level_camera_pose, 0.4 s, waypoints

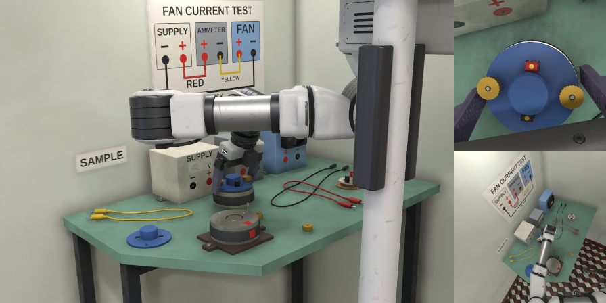R 3 385 1219, -22 94 26, 76 0 65, 106. Base. Camera 435, -1 24 97, 100 3 0
R501596555478594526576500565106 B500500500

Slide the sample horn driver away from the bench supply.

R504596553478594526576500565096
